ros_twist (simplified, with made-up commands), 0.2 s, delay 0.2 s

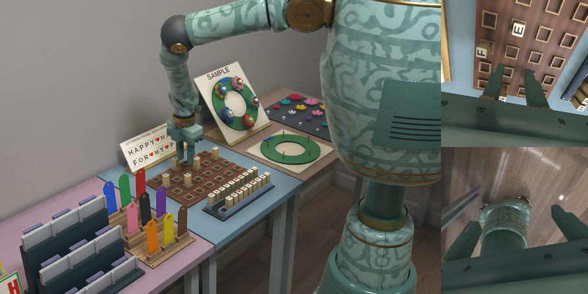R 379 -161 86, 0 0 -100, 0 -100 0, 110. L 224 560 74, 0 0 -100, -58 -82 0, 32. Base. Camera -1210 314 924, 87 8 -49, 10 -99 1

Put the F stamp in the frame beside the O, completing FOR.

right_twist: {linear: {x: 0.000, y: 0.000, z: 0.000}, angular: {x: 0.00, y: 0.00, z: 0.00}}
right_gripper: {position: 0.110}
left_twist: {linear: {x: 0.054, y: 0.048, z: -0.057}, angular: {x: 0.00, y: 0.00, z: 0.00}}
left_gripper: {position: 0.032}
cmd_vel: {linear: {x: 0.000, y: 0.000}, angular: {z: 0.00}}
